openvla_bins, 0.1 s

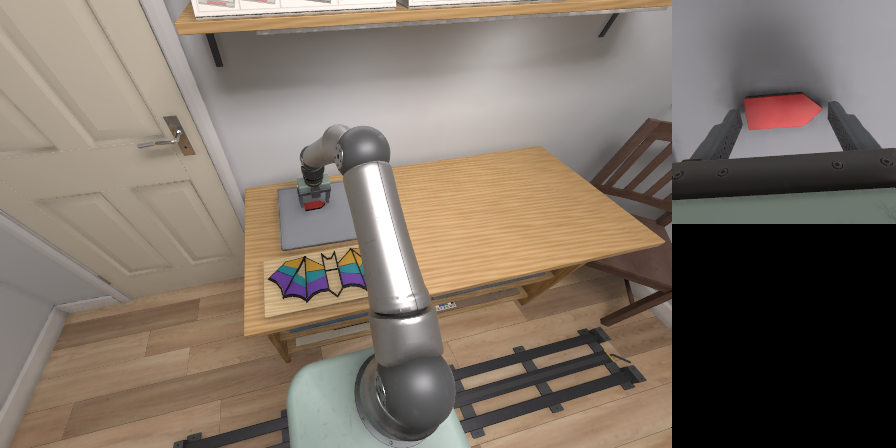R -82 -86 977, -3 54 84, 97 -19 16, 89. Base. Head -14 50. Camera 726, 0 -64 -77

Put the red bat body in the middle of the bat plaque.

128 129 129 128 128 128 205 128 128 128 128 128
